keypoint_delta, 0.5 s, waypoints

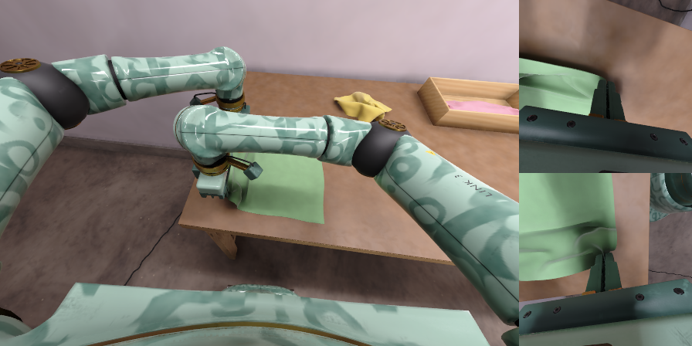R -90 422 217, 0 100 0, -9 0 -100, 2. L -71 422 394, -1 100 0, 9 0 100, 2. Base. Camera 481, 0 84 54, 100 0 0

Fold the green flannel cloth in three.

R560441495501500504500500495 L558441496502499504502499495
